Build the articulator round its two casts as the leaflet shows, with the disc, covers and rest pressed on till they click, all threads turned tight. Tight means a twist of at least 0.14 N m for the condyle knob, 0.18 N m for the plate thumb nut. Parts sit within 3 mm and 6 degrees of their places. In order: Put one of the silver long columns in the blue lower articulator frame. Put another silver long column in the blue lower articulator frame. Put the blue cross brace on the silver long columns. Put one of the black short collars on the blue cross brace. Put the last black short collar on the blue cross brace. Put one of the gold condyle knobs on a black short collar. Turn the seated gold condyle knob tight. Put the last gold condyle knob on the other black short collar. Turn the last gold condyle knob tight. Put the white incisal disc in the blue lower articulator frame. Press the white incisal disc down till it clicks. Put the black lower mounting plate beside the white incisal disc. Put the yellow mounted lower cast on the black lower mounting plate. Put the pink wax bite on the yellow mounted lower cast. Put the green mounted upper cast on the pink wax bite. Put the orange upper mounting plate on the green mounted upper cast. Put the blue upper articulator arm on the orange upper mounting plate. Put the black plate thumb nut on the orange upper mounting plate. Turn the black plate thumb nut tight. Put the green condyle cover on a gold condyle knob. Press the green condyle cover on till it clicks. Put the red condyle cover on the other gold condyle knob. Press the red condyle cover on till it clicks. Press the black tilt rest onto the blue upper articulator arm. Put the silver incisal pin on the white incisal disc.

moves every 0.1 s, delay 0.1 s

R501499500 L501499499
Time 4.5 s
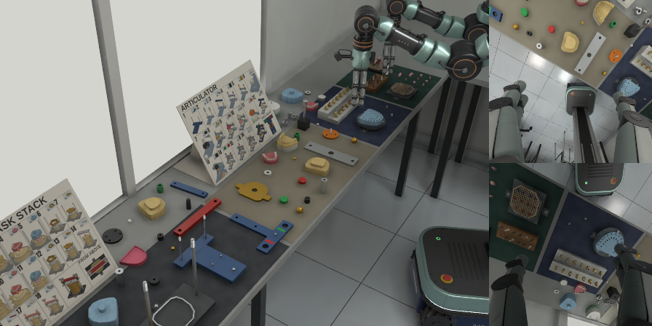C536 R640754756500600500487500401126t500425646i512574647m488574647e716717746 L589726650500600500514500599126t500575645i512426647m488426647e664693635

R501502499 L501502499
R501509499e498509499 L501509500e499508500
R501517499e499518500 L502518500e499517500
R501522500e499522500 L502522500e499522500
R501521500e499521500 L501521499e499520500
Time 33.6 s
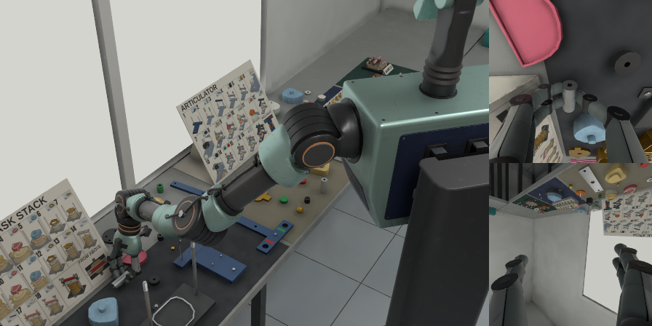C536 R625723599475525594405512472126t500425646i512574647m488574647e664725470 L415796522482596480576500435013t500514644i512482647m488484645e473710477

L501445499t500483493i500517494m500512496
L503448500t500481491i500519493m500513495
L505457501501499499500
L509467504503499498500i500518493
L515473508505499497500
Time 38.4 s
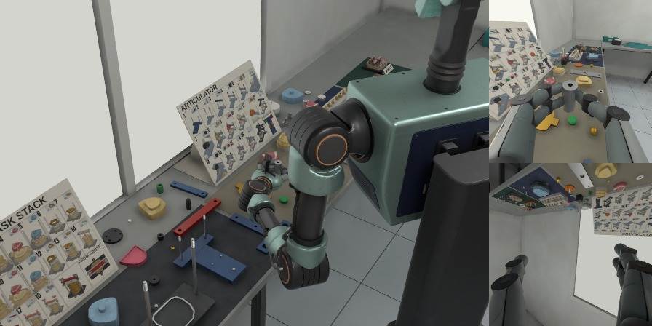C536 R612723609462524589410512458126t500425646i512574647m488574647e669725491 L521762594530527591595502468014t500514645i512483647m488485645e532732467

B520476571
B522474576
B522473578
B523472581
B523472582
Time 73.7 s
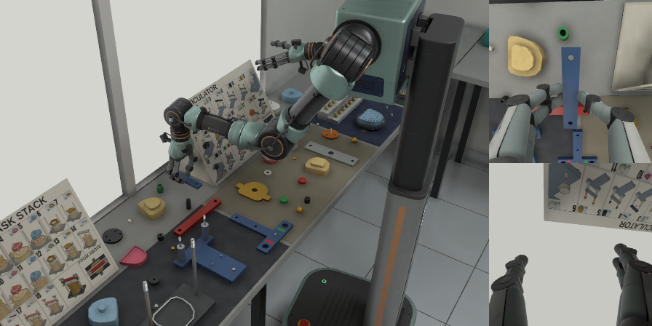C536 R521723710411525539463512408126t500425646i512574647m488574647e646724660 L452778606499600501573500569019t500519645i512481645m488483646e525724570

L510480450500535499500
L509483450500535500500
L509485451500534500500
L510486450499535500500
L510487451499535500500
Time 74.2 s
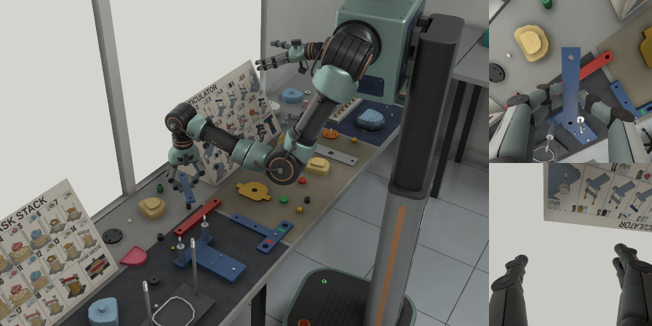C536 R521723709411525539463512408126t500425646i512574647m488574647e646725660 L456768580500600501599500512019t500519645i512481645m488483646e527725543

L510490451500534500500
L510494452500533499500
L509501456500531499500
L508508463500526500500
L506514475500518500500t500490497i500507498m500510496
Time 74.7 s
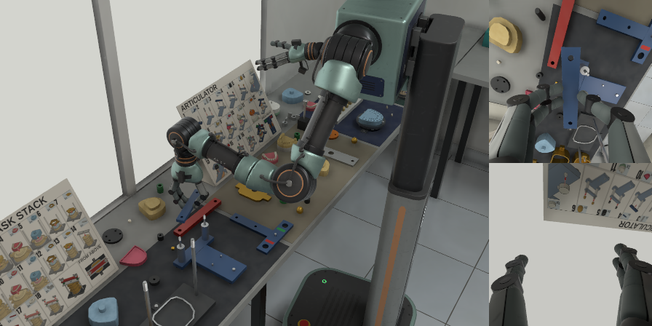C536 R521723709411524539463512408126t500425646i512574647m488574647e646725660 L461766555500600500588500453019t500519645i512481645m488483646e530714515

L504516487500510500500
L502512494
L501505498500501500500
hold
hold
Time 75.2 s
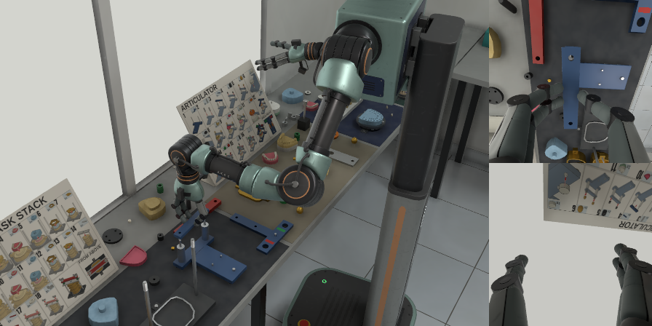C536 R521723709411525539463512408126t500425646i512574647m488574647e646725660 L462772549501600501581500442019t500519645i512482645m488483646e532713512

hold
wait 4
L502499501
hold
hold
hold
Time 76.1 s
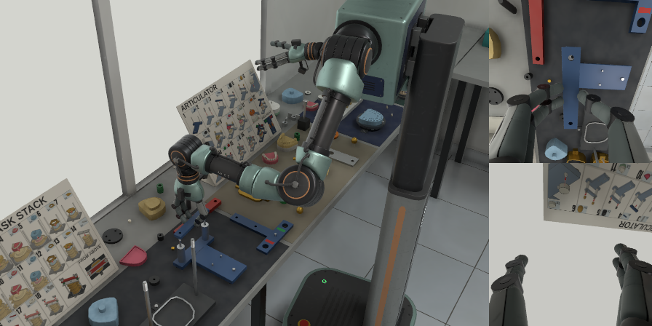C536 R521723709411525539463512408126t500425646i512574647m488574647e646725660 L462772549501600501581500442019t500519645i512482645m488483646e532714513

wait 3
L501499500499501500500
L501500501499503501500
L501501501499503501500
L502502501499503500500
L501502501
L501502500500501500500
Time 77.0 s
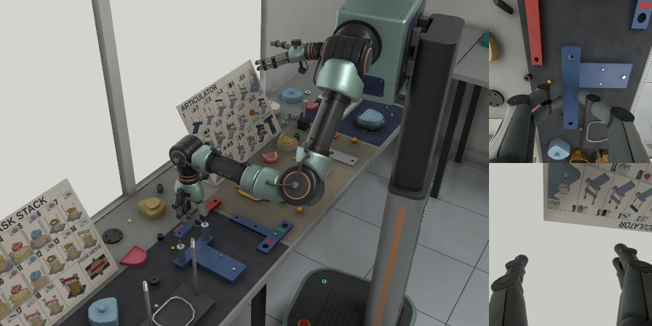C536 R521723709411525539463512408126t500425646i512574647m488574647e646725660 L462773550500600499578499438019t500519645i512482645m488483646e533715514

L501503500
L502503500
L502503500
L502504500
L501504500
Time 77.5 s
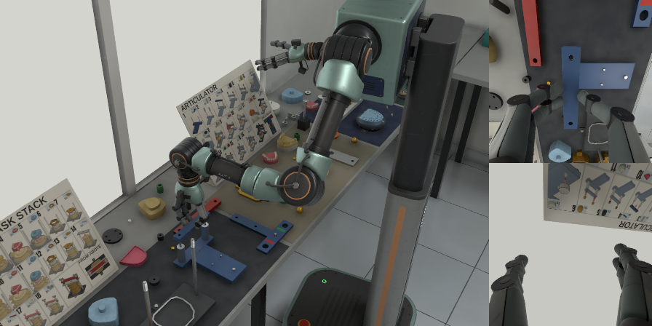C536 R521723709411525539463512408126t500425646i512574647m488574647e646725660 L462776550500600499578499438019t500519645i512482645m488483646e533716515

L501504500
L501504500
L501504500
L501504500
L501504500
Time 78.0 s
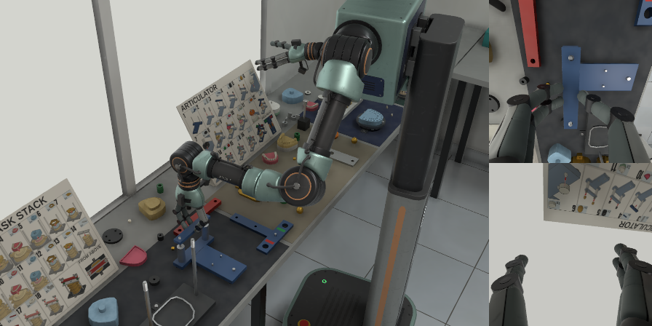C536 R521723709411525539463512408126t500425646i512574647m488574647e646725660 L462779550500600499578499438019t500519645i512482645m488483646e534717517

L501504500
L501504500
L501504500
L501504500
L501504500
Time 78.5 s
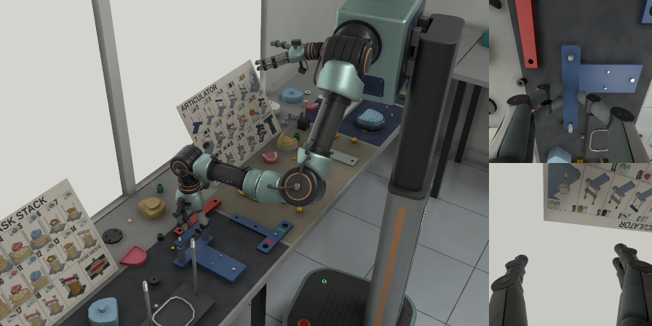C536 R521723709411525539463512408126t500425646i512574647m488574647e646725660 L462782550500600499578499438019t500519645i512482645m488483646e534718518

L502504500
L502503500
hold
hold
hold
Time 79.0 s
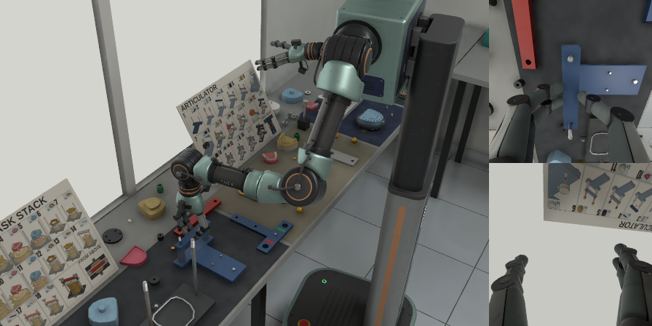C536 R521723709411525539463512408126t500425646i512574647m488574647e646725660 L462784550500600499578499438022t500520646i512481645m488482646e534718519

L501499500t500495499i500503499m500505499
Lt500499500i500501500m500501500
Lt500501500i500498500m500498500
Lt500503500i500497500m500497500
Lt500504500i500496500m500496500
hold
Lm500496500
Lt500502500i500499501
Li500499501
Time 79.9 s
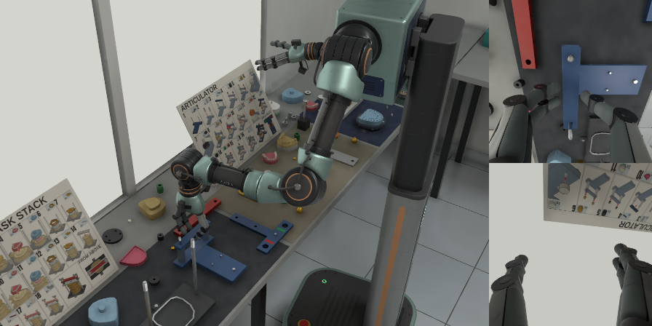C536 R521723709411525539463512408126t500425646i512574647m488574647e646725660 L462784550500600499578499438031t500525646i512477646m488477646e534718519

Li500499501
Lm500499500
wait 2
L501487500t500498500i500501500m500501500
L501476501t500494498i500504499m500504499
L497474503t500498500i500501500m500501500
L491481506t500494498i500505499m500504499
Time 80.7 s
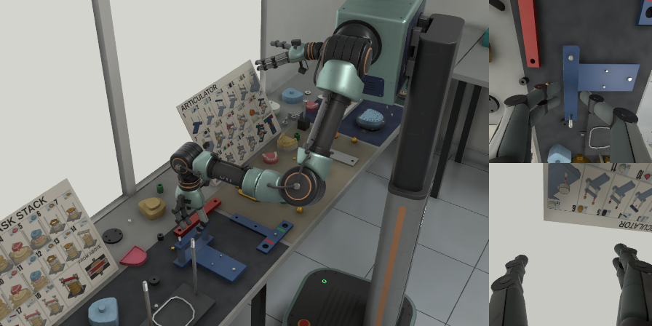C536 R521723709411524539463512408126t500425646i512574647m488574647e646725660 L461777550500600499578499438027t500522645i512478646m488478646e533716516

L481490511t500501501i500501501m500501501
L472500516t500497500i500503500m500502500
L465509521500500501500t500502501i500499501m500500501
L463515523i500499500
L465518521500499501500
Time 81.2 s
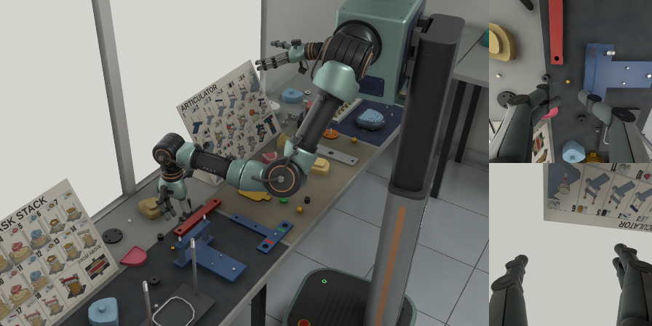C536 R521723709411525539463512408126t500425646i512574647m488574647e646725660 L446778559500600499578500438025t500521645i512480647m488479647e521719534

L469521518
L480523512
L490523507
L496521502
L499518501
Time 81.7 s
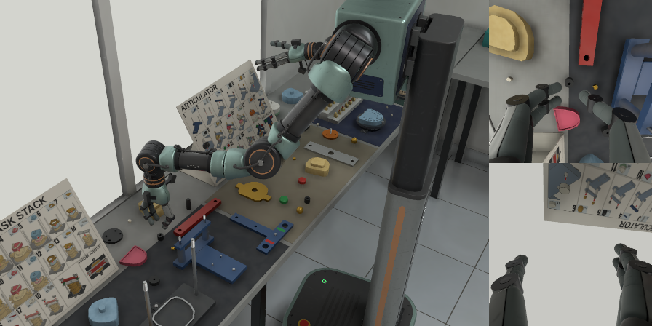C536 R521723709411525539463512408126t500425646i512574647m488574647e646724660 L436790565500600500579500438026t500522645i512479647m488479647e512717548

L501510500
L502505500
hold
hold
hold
hold
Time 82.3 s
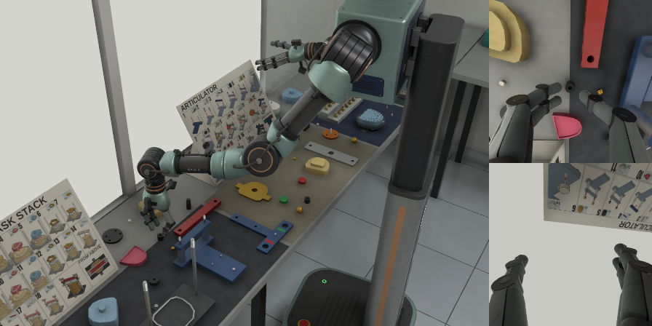C536 R521723709411525539463512408126t500425646i512574647m488574647e646725660 L436794565499600499579500438026t500522645i512479647m488479647e512717549

hold
L501508499
L501516498500499499500
L502518499
L501514500
L501508500
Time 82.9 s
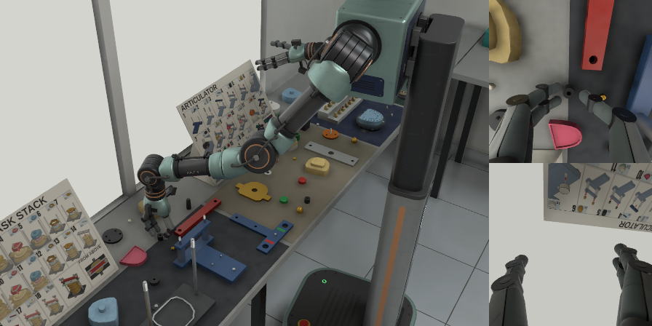C536 R521723709411525539463512408126t500425646i512574647m488574647e646725660 L436801565501600500579499439026t500522645i512479647m488479647e510715552

hold
hold
Lt500496500i500504500m500505500
Lt500495500i500505500
Lt500495500i500505500m500506500
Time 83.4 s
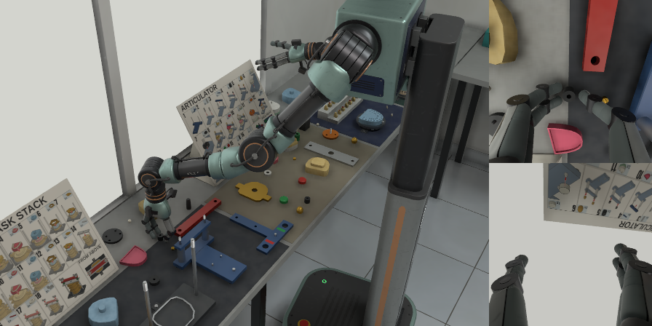C536 R521723709411525539463512408126t500425646i512574647m488574647e646724660 L436801565500600499579499439020t500519645i512481647m488482647e509715552

Lt500495500i500505500m500506500
L501499500t500495500i500505500m500506500
Lt500495500i500505500m500506500
Lt500500501i500505500m500506500
Lt500496498i500504498m500504498
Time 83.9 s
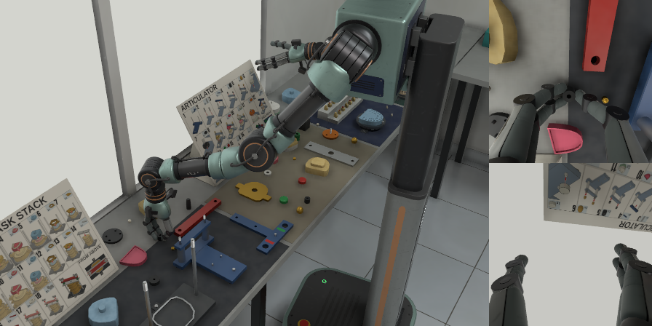C536 R521723709411525539463512408126t500425646i512574647m488574647e646725660 L436801565500600499579499439010t500515646i512487647m488488648e509715552

Lt500487494i500509496m500509495
Lt500479489i500513493m500514492
Lt500479489i500514493m500515493
Li500515494
Li500515494
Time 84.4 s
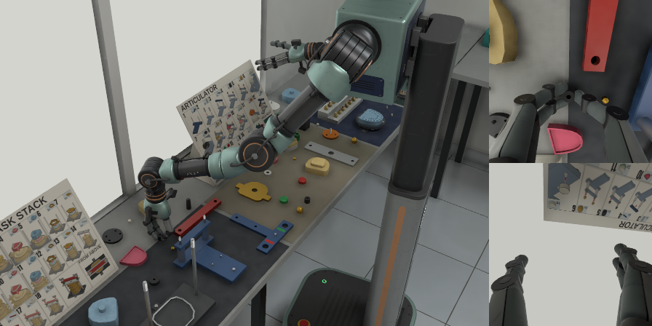C536 R521723709411525539463512408126t500425646i512574647m488574647e646725660 L436802565500600499579499439006t500512644i512488646m488490646e509715552

Lt500481491
Lm500515493
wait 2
L501486499
L502472498501498500500
L505462493500494500500
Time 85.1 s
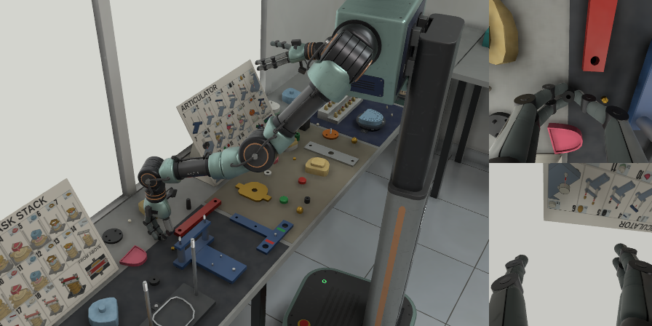C536 R521723710411525539463512408126t500425646i512574647m488574647e646725660 L436798565500600500580500439006t500512644i512488646m488490646e511716549

L510460489500490500500
L514458482500485500500
L518459476500479500500
L521461471500474500500
L523464469500472499500
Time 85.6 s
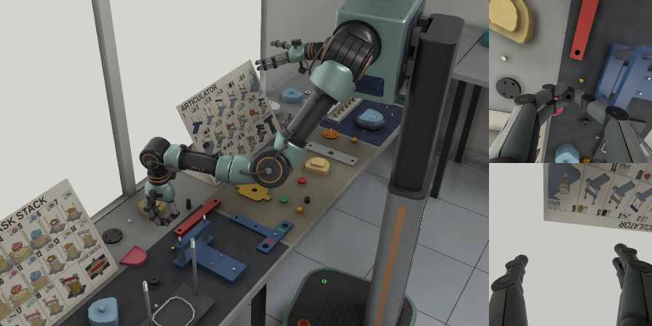C536 R521723709411524539463512408126t500425646i512574647m488574647e646725660 L442777556500600499593500464006t500512644i512488646m488490646e520717530

L522470469500473499500
L521477471500474499500
L518489477500478499500
L515500482500482500500
L509510489500489500500
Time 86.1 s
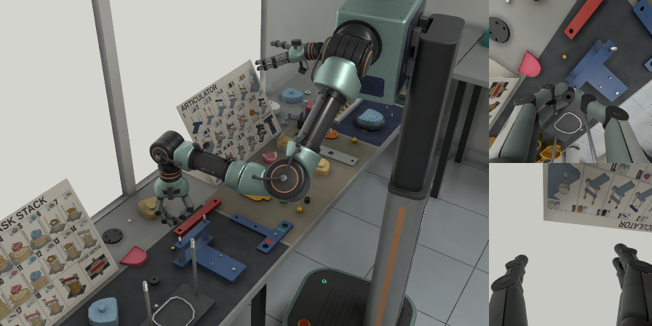C536 R521723709411524539463512408126t500425646i512574647m488574647e646725660 L453766541501600499600499508006t500512644i512488646m488490646e526707509

L505514494500495500500
L502511498500498500500
L502506499500499500500
hold
hold
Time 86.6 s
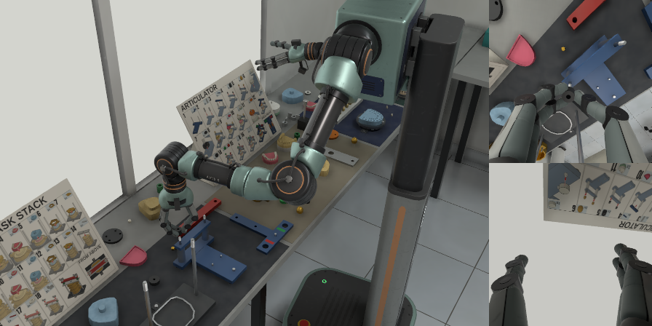C536 R521723709411525539463512408126t500425646i512574647m488574647e646725660 L454771538501600499599499516006t500512644i512488646m488490646e527708509

hold
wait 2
L501500501500500501500
L502501501500500502500
L503502501500500503500
L503503501500500504500
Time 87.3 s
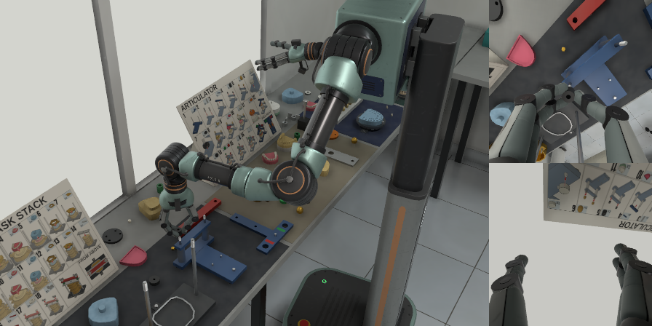C536 R521723709411525539463512408126t500425646i512574647m488574647e646725660 L454772538499600499599501516006t500512644i512488646m488490646e529708508

L503503501500500503500
L502503500500501502500
L501503500
L501503500500500501500
L501504501
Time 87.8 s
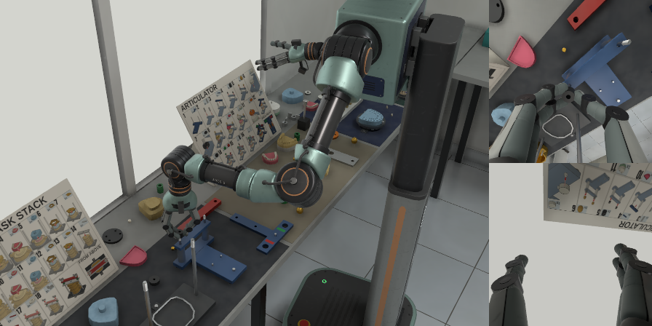C536 R521723709411525539463512408126t500425646i512574647m488574647e646725660 L455774539495600500599505515006t500512644i512488646m488490646e530709507

L502504501
L502504500
L502505500
L502505501i500516493
L501505501
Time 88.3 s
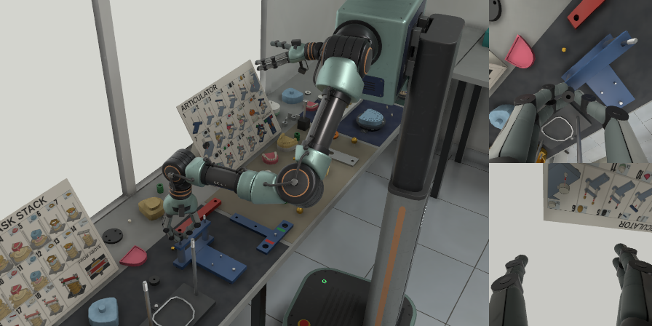C536 R521723709411525539463512408126t500425646i512574647m488574647e646725660 L455777539495600500599505516006t500512644i512488646m488490646e531710509

L501504500
L502505500
L502505501
L501505501
L501503501
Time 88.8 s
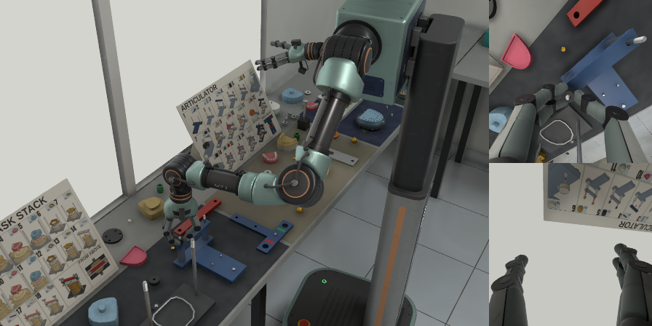C536 R521723709411525539463512408126t500425646i512574647m488574647e646725660 L455780539495600500599505516006t500512644i512488646m488489646e531712511

hold
hold
Lt500486494i500512495m500512495
Lt500495498i500504498m500504498
Lt500501500i500499500m500499500
Lt500502500i500498500m500498500
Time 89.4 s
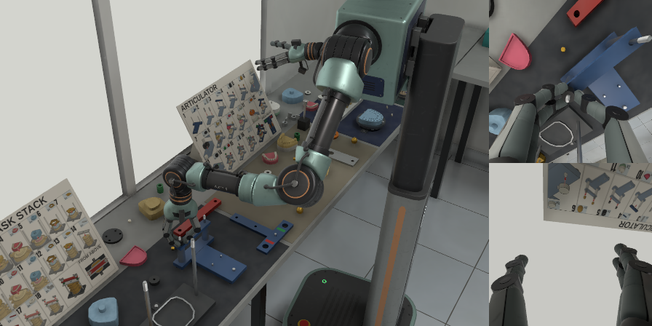C536 R521723709411525539463512408126t500425646i512574647m488574647e646725660 L455781539495600500599505516008t500513645i512486646m488488646e531712511

Lt500503500i500497500m500497500
Lt500504500i500497500m500497500
Lt500508500i500494500m500493500
Lt500508501m500493500
Lt500508501i500497500m500495500
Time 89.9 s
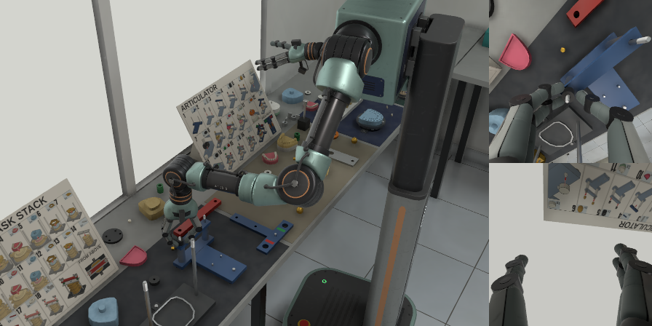C536 R521723709411525539463512408126t500425646i512574647m488574647e646725660 L455781539495600500599505516022t500520645i512481646m488481647e532712511

Lt500503501m500498500
L501496500i500499500m500499500
L502485500t500499500
L502472500
L504468502500501500500
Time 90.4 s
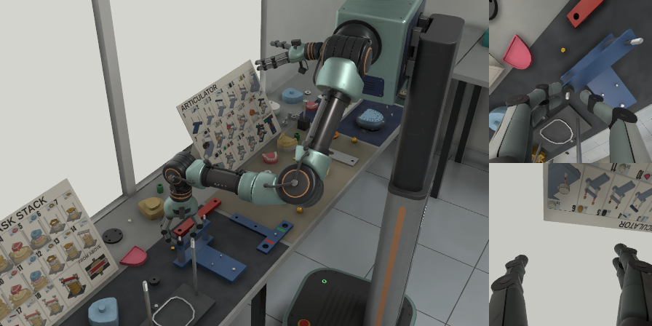C536 R521723709411525539463512408126t500425646i512574647m488574647e646725660 L455775539495600500599506516027t500523646i512479647m488479647e531709508

L508471505500503499500
L515479510500505499500
L521485516500507500500
L529492522500510499500
L536497527499513499500
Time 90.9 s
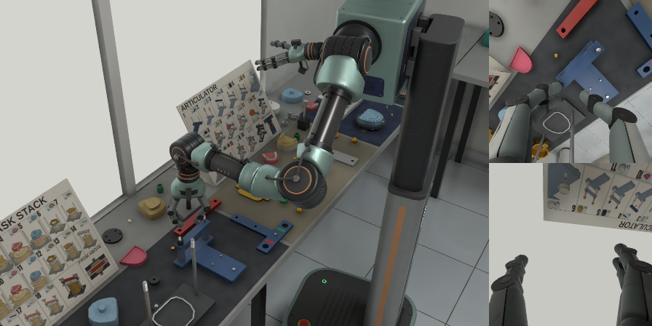C536 R521723709411525539463512408126t500425646i512574647m488574647e646725660 L464765545495600500600505505027t500523646i512479647m488479647e533704502

L541504532499516499500
L544509534500517498500
L544511534500516498500
L544513534500516499500
L544515534500516499500
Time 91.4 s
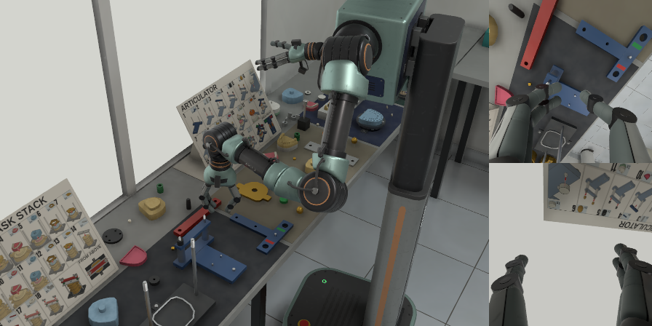C536 R521723709411525539463512408126t500425646i512574647m488574647e646725660 L486770562497600500597503475027t500523646i512479647m488479647e549719513

L544517533499516498500
L541519531499515498500
L536522528500514499500
L528524522500511499500
L522525516500508499500
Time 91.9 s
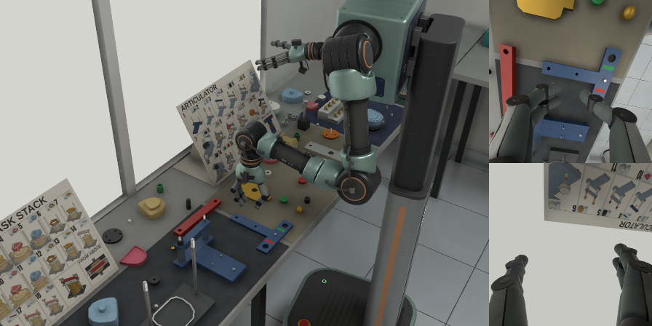C536 R521723710411524539463512408126t500425646i512574647m488574647e646725660 L506781578500600500587500451027t500523646i512479647m488479647e576729540

L514524510500505500500
L508522506500503500500
L503514502
L501504500
hold
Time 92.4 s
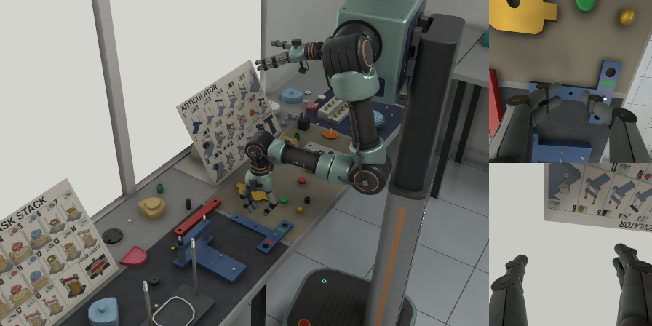C536 R521723710411525539463512408126t500425646i512574647m488574647e646725660 L510790581500600500585499447027t500523646i512479647m488479647e581729546

hold
hold
hold
L500500499
L499500499
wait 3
B497499496
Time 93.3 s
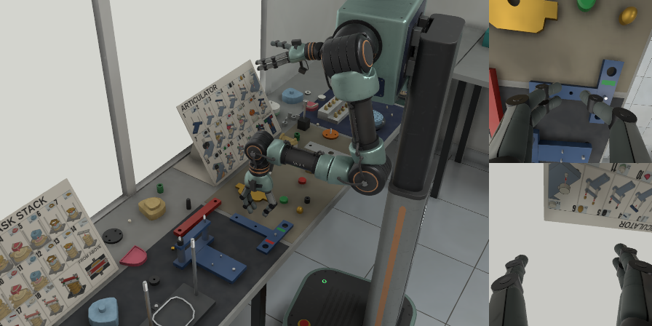C536 R521723710411524539463512408126t500425646i512574647m488574647e646725660 L510790580500600500585500447027t500523646i512479647m488479647e581729546

B488495484
B475489468
B463483452
B454480440
B449479433
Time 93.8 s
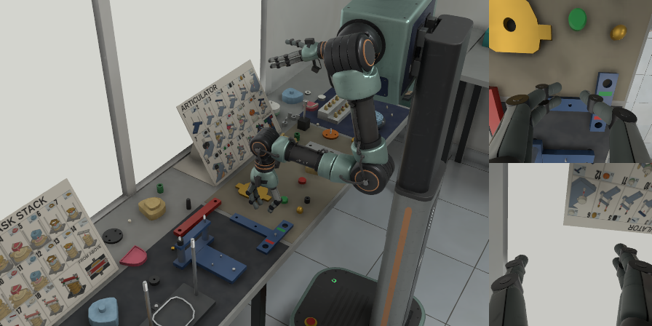C536 R545723717416525548453512412126t500425646i512574647m488574647e670724653 L520791590501600500578499438027t500523646i512479647m488479647e590729548

B447479432
B449479434
B457482444
B467487456
B480492473
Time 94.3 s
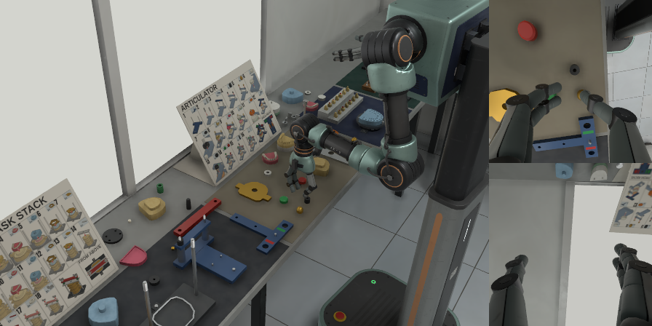C536 R603723723429524566435512425126t500425646i512574647m488574647e705725634 L549790605500600499562500421027t500523646i512479647m488479647e604729549

B492497488
hold
hold
hold
hold
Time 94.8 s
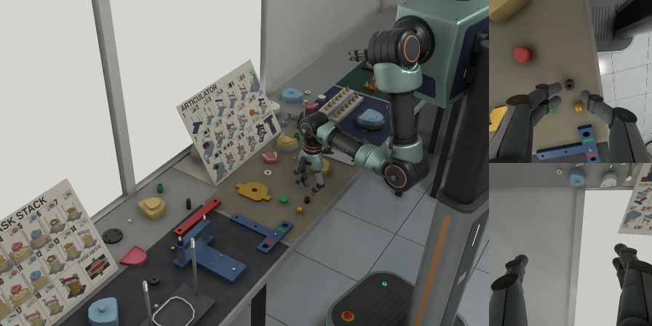C536 R608723723431525569432512428126t500425646i512574647m488574647e707725632 L551791607500600499559499419027t500523646i512479647m488479647e605729549

hold
hold
hold
hold
hold
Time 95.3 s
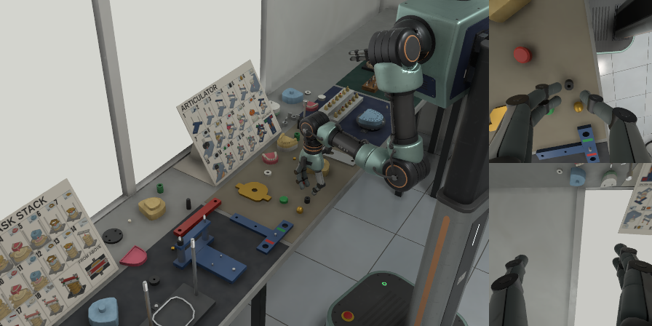C536 R609723723431524569432512428126t500425646i512574647m488574647e707725632 L552790607500600500559500419027t500523646i512479647m488479647e605729549

L500505499
L500509498500499500500
L500508498
L500504499
hold
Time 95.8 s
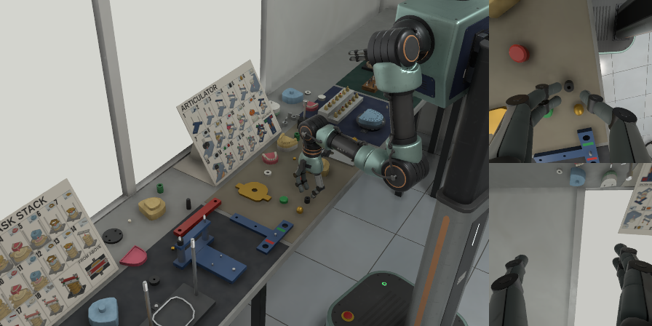C536 R609723723431524569432512428126t500425646i512574647m488574647e707725632 L551794607500600499560499420027t500523646i512479647m488479647e605729549

L500500499
hold
hold
hold
L500508500
L500517500500499500500
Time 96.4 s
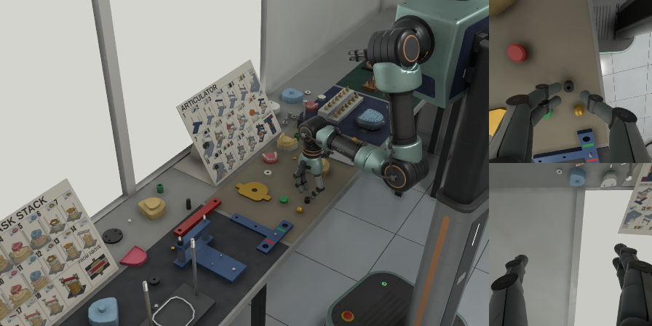C536 R609723723431524569432512428126t500425646i512574647m488574647e707725632 L551795607500600499560499420027t500523646i512479647m488479647e604729549

L501519500
L501515499
L500508499501500500500
hold
hold
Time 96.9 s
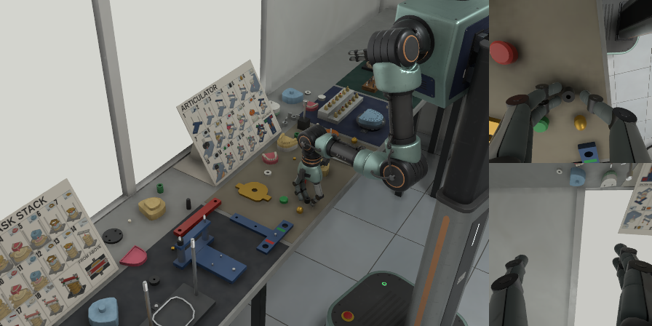C536 R609723723431524569432512428126t500425646i512574647m488574647e707725632 L551802607500600500561500420027t500523646i512479647m488479647e604729549

Lt500496500i500504500m500504500
Lt500495500i500505500m500505500
Lt500495500i500505500m500505500
Lt500495500i500505500m500505500
Lt500495500i500505500m500505500
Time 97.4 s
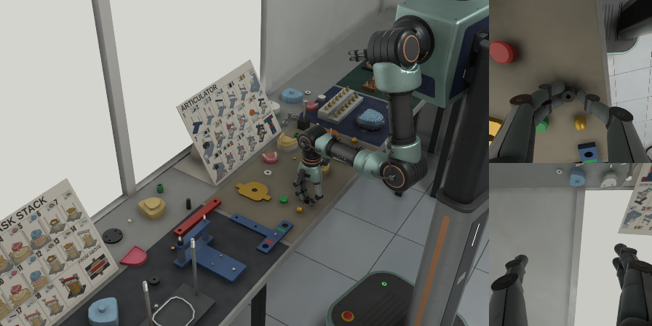C536 R609723723431524569432512428126t500425646i512574647m488574647e707725632 L551802606500600500561500420016t500517646i512484647m488484647e604729549

Lt500495500i500505500m500505500
Lt500495500i500505500m500505500
Lt500500499i500500499m500503500
L500500500t500492496i500506497m500506497
Lt500484492i500512494m500511494
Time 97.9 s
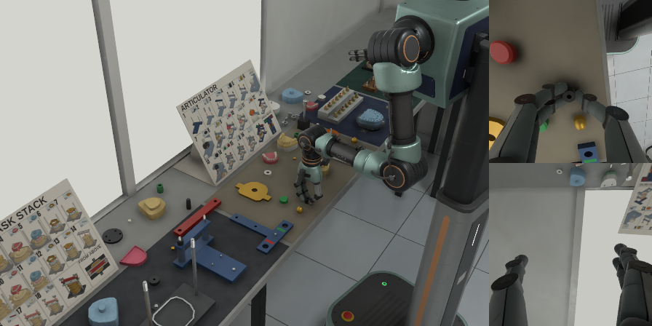C536 R609723723431524569432512428126t500425646i512574647m488574647e707725632 L551802606500600500561500420010t500514645i512487646m488488647e604729549

Lt500478489i500516493m500515492
Lt500480490
Li500516494m500514494
hold
hold
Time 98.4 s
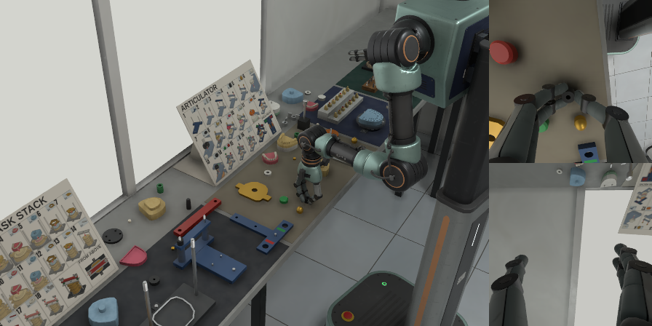C536 R609723723431524569432512428126t500425646i512574647m488574647e707725632 L551802606500600500561500420006t500512644i512488646m488489646e604729549

hold
L500488499
L499476499
L494471496
L488472492
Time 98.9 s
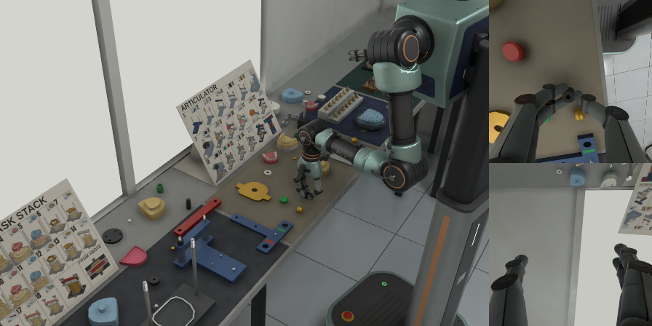C536 R609723723431524569432512428126t500425646i512574647m488574647e707725632 L550794606500600500561500420006t500512644i512488646m488489646e603729547

L479473487
L472474483
L465476479500499500500
L461478477
L457480474
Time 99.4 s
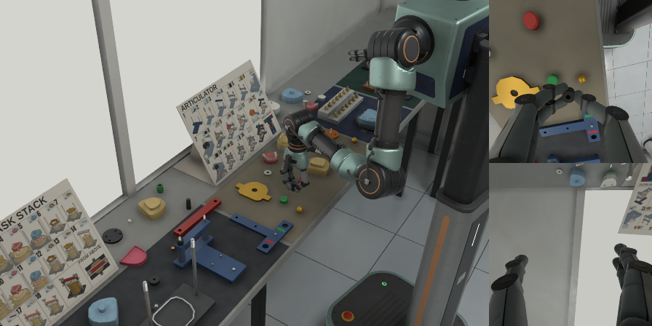C536 R609723723431524569432512428126t500425646i512574647m488574647e707725632 L534781597500600500561500421006t500512644i512488646m488489646e578723530

L456482473
L456483473
L456483474500499500500
L456483473
L456484473
